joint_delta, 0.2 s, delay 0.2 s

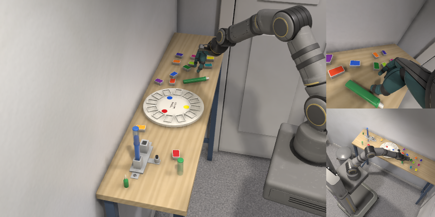R joints 35 38 -1 89 19 15 10, 547 -307 49, 26 23 -94, 56 -83 -4, 19, tips 13 17 105, 13 62 105, 5 37 63. Torso joints 519. Base. Camera 165 925 837, 31 -72 -61, -92 -39 -1

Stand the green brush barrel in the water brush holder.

R516478528576507444484494t500504499i500496499m500500500 B500500500
